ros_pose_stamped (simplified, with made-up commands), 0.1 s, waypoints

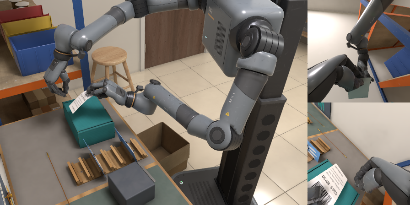R 690 -64 978, -22 -12 -97, 86 44 -25, 0, tips 16 43 122, 24 54 125, 6 51 125, -13 51 121. L 584 -41 984, 88 -35 -33, -39 -13 -91, 0, tips 16 -38 123, 24 -50 125, 6 -55 124, -13 -41 60. Base. Camera 567 981 1677, -18 -78 -60, -98 20 3
right_pose: {position: {x: 0.6898, y: -0.0637, z: 0.9780}, orientation: {x: -0.518, y: -0.846, z: 0.109, w: 0.066}}
right_gripper: {position: 0.0000}
right_thumb: {thumb_x: 0.0163, thumb_y: 0.0430, thumb_z: 0.1224}
right_index: {index_x: 0.0241, index_y: 0.0538, index_z: 0.1248}
right_middle: {middle_x: 0.0056, middle_y: 0.0511, middle_z: 0.1248}
right_ring: {ring_x: -0.0129, ring_y: 0.0512, ring_z: 0.1210}
left_pose: {position: {x: 0.5842, y: -0.0415, z: 0.9839}, orientation: {x: -0.544, y: 0.607, z: -0.519, w: 0.259}}
left_gripper: {position: 0.0000}
left_thumb: {thumb_x: 0.0164, thumb_y: -0.0380, thumb_z: 0.1235}
left_index: {index_x: 0.0237, index_y: -0.0498, index_z: 0.1246}
left_middle: {middle_x: 0.0056, middle_y: -0.0551, middle_z: 0.1238}
left_ring: {ring_x: -0.0133, ring_y: -0.0411, ring_z: 0.0604}
base: {forward: 0.0000, left: 0.0000, turn_left: 0.000}

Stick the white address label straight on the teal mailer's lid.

right_pose: {position: {x: 0.6897, y: -0.0639, z: 0.9786}, orientation: {x: -0.516, y: -0.847, z: 0.111, w: 0.066}}
right_thumb: {thumb_x: 0.0161, thumb_y: 0.0445, thumb_z: 0.1218}
right_index: {index_x: 0.0241, index_y: 0.0528, index_z: 0.1241}
right_middle: {middle_x: 0.0056, middle_y: 0.0507, middle_z: 0.1246}
right_ring: {ring_x: -0.0127, ring_y: 0.0512, ring_z: 0.1209}
left_pose: {position: {x: 0.5864, y: -0.0501, z: 0.9816}, orientation: {x: -0.544, y: 0.608, z: -0.518, w: 0.258}}
left_thumb: {thumb_x: 0.0184, thumb_y: -0.0430, thumb_z: 0.1225}
left_index: {index_x: 0.0237, index_y: -0.0508, index_z: 0.1246}
left_middle: {middle_x: 0.0056, middle_y: -0.0546, middle_z: 0.1233}
left_ring: {ring_x: -0.0133, ring_y: -0.0411, ring_z: 0.0603}
